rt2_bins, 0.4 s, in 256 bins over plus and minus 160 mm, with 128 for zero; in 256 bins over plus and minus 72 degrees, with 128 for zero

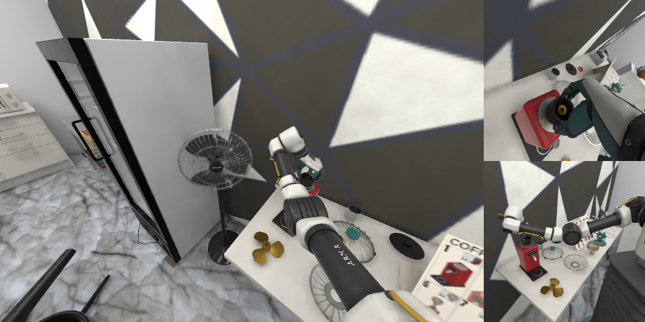R 556 -450 250, 0 -1 -100, -45 -89 0, 52, tips 14 11 124, 24 79 125, 6 79 125, -10 43 56, -22 42 51. Base. Camera 84 -24 726, 80 -20 -57, -24 -97 0

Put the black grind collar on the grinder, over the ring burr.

0 128 128 128 128 128 117 156 128 124 129 128 129 128 128 131 129 128 128 128 128 128 128 128 128 128
